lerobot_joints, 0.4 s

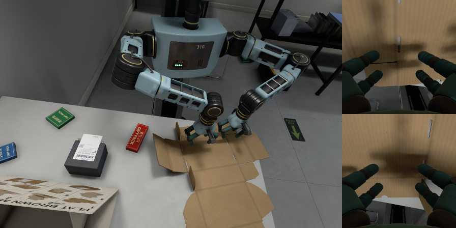R joints 105 15 -110 97 -77 73 -14, 428 -3 70, -1 0 -100, 2 -100 0, 60, tips 19 -39 125, 19 37 124, -19 37 124, -19 -37 124. L joints 90 57 -101 123 -94 74 -23, 393 162 35, 1 -13 -99, 2 -99 13, 57, tips 19 36 120, 19 -37 122, -19 -36 120, -19 37 122. Torso joints 604. Base. Camera 854 -293 770, -62 21 -75, 20 97 11
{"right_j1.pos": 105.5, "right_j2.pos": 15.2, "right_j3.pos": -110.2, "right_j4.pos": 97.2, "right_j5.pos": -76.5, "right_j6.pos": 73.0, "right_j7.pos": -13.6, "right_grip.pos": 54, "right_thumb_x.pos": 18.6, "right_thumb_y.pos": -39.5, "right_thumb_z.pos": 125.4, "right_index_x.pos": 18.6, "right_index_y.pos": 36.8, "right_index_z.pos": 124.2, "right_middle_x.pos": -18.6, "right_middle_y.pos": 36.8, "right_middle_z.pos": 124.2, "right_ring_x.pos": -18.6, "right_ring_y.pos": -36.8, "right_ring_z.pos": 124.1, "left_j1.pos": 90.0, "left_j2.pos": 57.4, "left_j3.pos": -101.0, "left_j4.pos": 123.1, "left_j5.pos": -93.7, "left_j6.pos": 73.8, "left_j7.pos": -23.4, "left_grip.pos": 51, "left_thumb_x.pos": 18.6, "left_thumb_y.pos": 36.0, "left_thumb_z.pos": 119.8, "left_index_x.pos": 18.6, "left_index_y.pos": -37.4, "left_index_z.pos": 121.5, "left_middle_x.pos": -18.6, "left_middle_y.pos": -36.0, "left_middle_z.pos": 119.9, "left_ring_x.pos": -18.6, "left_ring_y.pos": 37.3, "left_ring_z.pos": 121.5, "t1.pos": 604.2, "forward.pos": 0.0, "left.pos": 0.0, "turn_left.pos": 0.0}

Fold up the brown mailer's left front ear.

{"right_j1.pos": 99.0, "right_j2.pos": 11.4, "right_j3.pos": -114.7, "right_j4.pos": 93.7, "right_j5.pos": -82.2, "right_j6.pos": 66.7, "right_j7.pos": -12.2, "right_grip.pos": 62, "right_thumb_x.pos": 18.6, "right_thumb_y.pos": -42.5, "right_thumb_z.pos": 129.4, "right_index_x.pos": 18.6, "right_index_y.pos": 42.9, "right_index_z.pos": 128.4, "right_middle_x.pos": -18.6, "right_middle_y.pos": 42.9, "right_middle_z.pos": 128.4, "right_ring_x.pos": -18.6, "right_ring_y.pos": -43.3, "right_ring_z.pos": 128.4, "left_j1.pos": 85.3, "left_j2.pos": 81.1, "left_j3.pos": -102.4, "left_j4.pos": 132.6, "left_j5.pos": -92.2, "left_j6.pos": 65.7, "left_j7.pos": -39.3, "left_grip.pos": 23, "left_thumb_x.pos": 18.4, "left_thumb_y.pos": 19.4, "left_thumb_z.pos": 109.1, "left_index_x.pos": 18.6, "left_index_y.pos": -20.3, "left_index_z.pos": 109.4, "left_middle_x.pos": -18.6, "left_middle_y.pos": -19.9, "left_middle_z.pos": 108.8, "left_ring_x.pos": -18.6, "left_ring_y.pos": 20.1, "left_ring_z.pos": 109.5, "t1.pos": 604.7, "forward.pos": -0.1, "left.pos": 0.0, "turn_left.pos": 0.0}
